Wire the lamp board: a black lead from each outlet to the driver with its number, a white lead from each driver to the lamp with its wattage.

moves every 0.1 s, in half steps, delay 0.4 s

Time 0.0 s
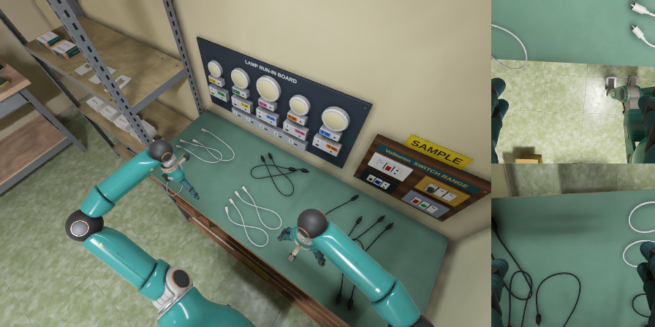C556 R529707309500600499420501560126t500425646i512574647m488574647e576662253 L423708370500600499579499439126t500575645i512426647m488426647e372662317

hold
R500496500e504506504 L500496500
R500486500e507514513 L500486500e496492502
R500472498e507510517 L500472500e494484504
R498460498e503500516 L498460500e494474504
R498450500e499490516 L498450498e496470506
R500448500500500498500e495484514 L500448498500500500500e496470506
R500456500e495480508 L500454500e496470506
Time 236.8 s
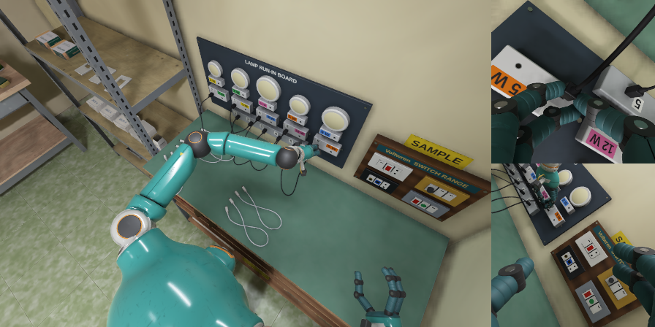C556 R573690287501492600554416493079t500452646i512547647m488548647e552630196 L550702404549564558414545523000t500509644i512485647m488501642e448660385

L502498500502498502500
L504498502504498504500
L506498504504498504500
L505500508
L505500508
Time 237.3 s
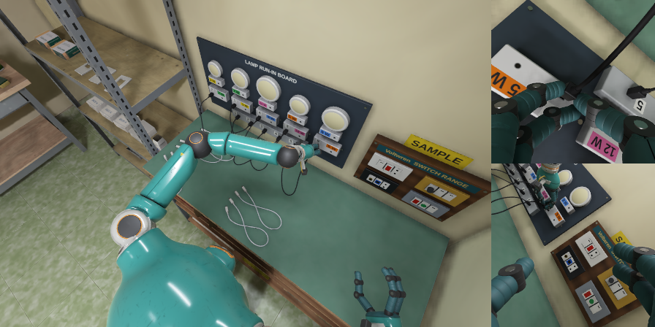C556 R573690287501492600554416493079t500452646i512547647m488548647e552630196 L550702404549565558414545523000t500509644i512485647m488501642e449660384

L505500508e504494496
L505500508
L505500510
hold
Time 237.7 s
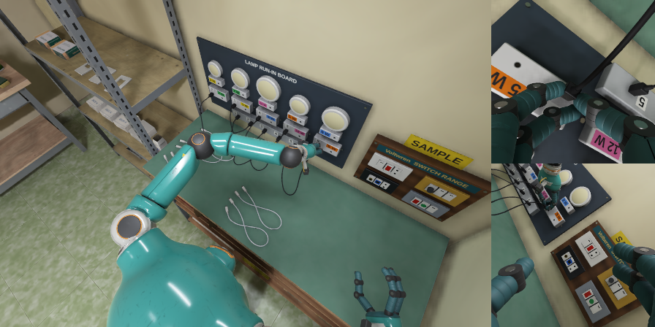C556 R573690287501492600554416493079t500452646i512547647m488548647e552630196 L552702406547565560412542523000t500509644i512485647m488501642e450660383

hold
hold
hold
hold
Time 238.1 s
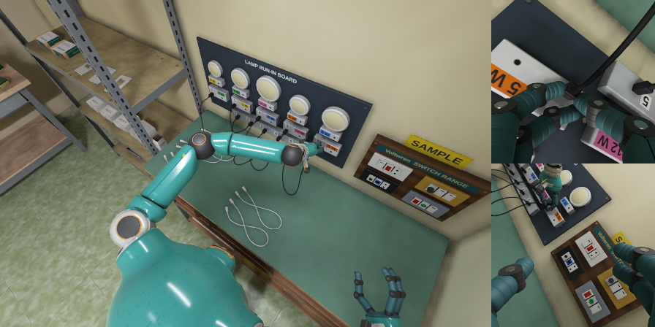C556 R573690287501492600554416493079t500452646i512547647m488548647e552630195 L553701407547565560412542523000t500509644i512485646m488501641e451659383

hold
hold
L502502506
L501502510
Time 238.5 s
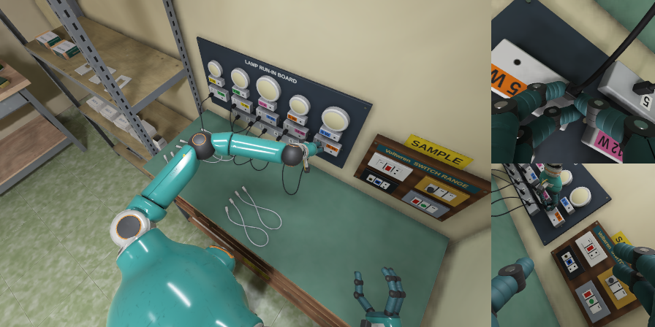C556 R573690287501492600554416493079t500452646i512547647m488548647e552630195 L553701407547565560412542523000t500509644i512486646m488501641e451659383

L503502512
L505502514
L505504514
L507504517
L507504519
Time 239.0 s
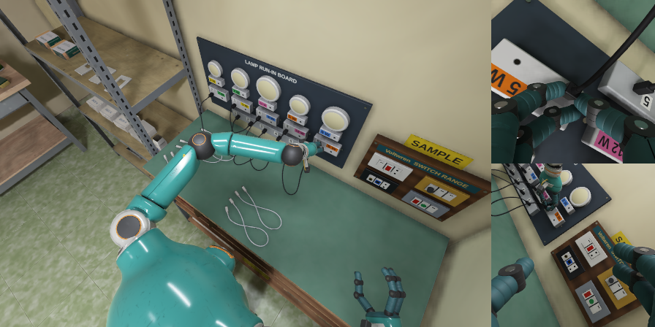C556 R573690287501492600554416493079t500452646i512547647m488548647e552630195 L553701407547565560412542523000t500510644i512486646m488501641e451660383

L505502518
L505502520
hold
L503502520
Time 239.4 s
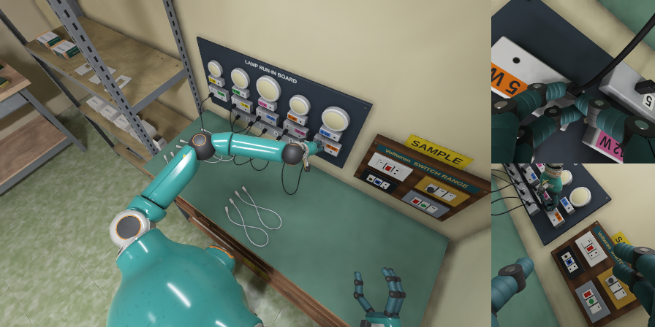C556 R573690287501492600554416493079t500452646i512547647m488548647e552630195 L554702408547565560412542523000t500510644i512486646m488501641e452660382

L503502520
hold
hold
L502502522
